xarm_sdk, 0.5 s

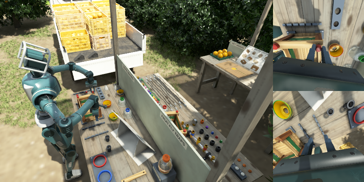R 382 -331 216, 0 -1 -100, -28 -96 1, 38. L 446 109 175, 0 0 -100, 96 -27 0, 21. Base. Camera 243 -1412 1297, 34 72 -61, 90 -43 0
right.set_servo_cartesian([381.9, -330.5, 215.6, 179.6, 0.1, -16.2])
right.set_gripper_position(291)
left.set_servo_cartesian([446.5, 109.4, 174.5, 179.7, 0.0, 74.3])
left.set_gripper_position(160)
base.move(0.0, 0.0, 0.0)

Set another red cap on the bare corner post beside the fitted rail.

right.set_servo_cartesian([381.9, -330.5, 215.4, 179.6, 0.2, -16.2])
left.set_servo_cartesian([445.9, 110.7, 158.2, 180.4, -0.1, 74.3])
left.set_gripper_position(0)
